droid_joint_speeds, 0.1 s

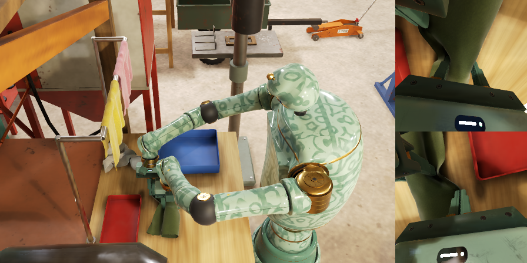R joints 71 13 -67 61 103 -92 -23, 578 -36 18, -1 37 -93, 100 0 0, 2. L joints 93 12 -107 80 114 -85 4, 497 31 16, -1 -1 -100, -100 0 1, 48. Torso joints 330. Base. Camera 403 972 1235, -1 -75 -66, -100 1 0

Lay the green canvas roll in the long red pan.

[0.00, 0.00, 0.00, 0.00, 0.00, 0.00, 0.00, 1.00, 0.01, -0.03, -0.02, -0.03, 0.02, -0.03, 0.02, 0.57, 0.000, 0.000, 0.000, 0.00]
